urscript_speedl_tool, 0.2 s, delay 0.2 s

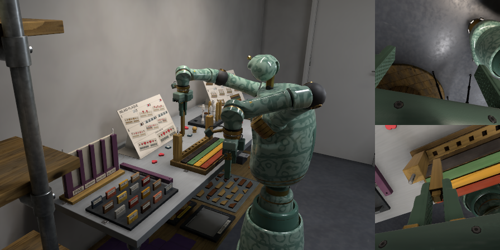R -22 558 1675, -1 100 2, 65 -1 76, 15. L 159 564 1077, 0 100 -1, 29 1 96, 110. Base. Camera 839, 0 35 94, 100 0 0

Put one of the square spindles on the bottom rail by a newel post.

speedl(in_tool([-0.006, -0.008, 0.132, 0.03, -0.03, -0.19]), a=5) # right
rq_move(237) # right
speedl(in_tool([0.000, 0.000, 0.000, 0.00, 0.00, 0.00]), a=5) # left
rq_move(0) # left
set_base([0.000, 0.000, 0.00])
